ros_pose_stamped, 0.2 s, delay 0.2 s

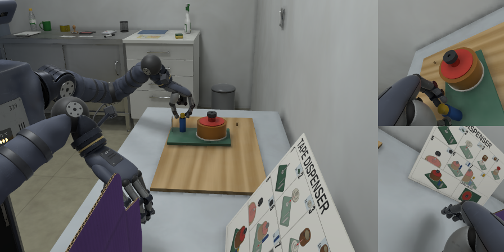R 539 -61 118, 0 0 -100, 100 0 0, 96, tips 15 -12 123, 21 106 124, 4 106 125, -13 107 122, -28 104 102. L 388 508 96, 0 0 -100, -71 -71 0, 24, tips 15 -28 124, 24 -67 125, 6 -68 125, -10 -41 63, -22 -40 57. Base. Camera 918 -535 556, -40 83 -40, 90 43 -1
right_pose: {position: {x: 0.5389, y: -0.0607, z: 0.1181}, orientation: {x: -0.707, y: -0.707, z: 0.000, w: 0.000}}
right_gripper: {position: 0.0960}
right_thumb: {thumb_x: 0.0149, thumb_y: -0.0120, thumb_z: 0.1231}
right_index: {index_x: 0.0211, index_y: 0.1056, index_z: 0.1242}
right_middle: {middle_x: 0.0039, middle_y: 0.1063, middle_z: 0.1253}
right_ring: {ring_x: -0.0125, ring_y: 0.1067, ring_z: 0.1216}
right_little: {little_x: -0.0282, little_y: 0.1044, little_z: 0.1022}
left_pose: {position: {x: 0.3884, y: 0.5083, z: 0.0960}, orientation: {x: -0.924, y: 0.382, z: 0.000, w: 0.000}}
left_gripper: {position: 0.0244}
left_thumb: {thumb_x: 0.0146, thumb_y: -0.0278, thumb_z: 0.1239}
left_index: {index_x: 0.0236, index_y: -0.0667, index_z: 0.1252}
left_middle: {middle_x: 0.0060, middle_y: -0.0676, middle_z: 0.1249}
left_ring: {ring_x: -0.0101, ring_y: -0.0405, ring_z: 0.0633}
left_little: {little_x: -0.0215, little_y: -0.0396, little_z: 0.0572}
base: {forward: 0.0000, left: 0.0000, turn_left: 0.000}

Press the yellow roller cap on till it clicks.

right_pose: {position: {x: 0.5390, y: -0.0608, z: 0.1180}, orientation: {x: -0.707, y: -0.707, z: 0.000, w: 0.000}}
left_pose: {position: {x: 0.3949, y: 0.5168, z: 0.1167}, orientation: {x: -0.924, y: 0.382, z: 0.000, w: 0.001}}
left_gripper: {position: 0.0245}
left_thumb: {thumb_x: 0.0147, thumb_y: -0.0270, thumb_z: 0.1239}
left_index: {index_x: 0.0236, index_y: -0.0662, index_z: 0.1252}
left_middle: {middle_x: 0.0060, middle_y: -0.0670, middle_z: 0.1251}
left_ring: {ring_x: -0.0100, ring_y: -0.0407, ring_z: 0.0656}
left_little: {little_x: -0.0215, little_y: -0.0393, little_z: 0.0589}
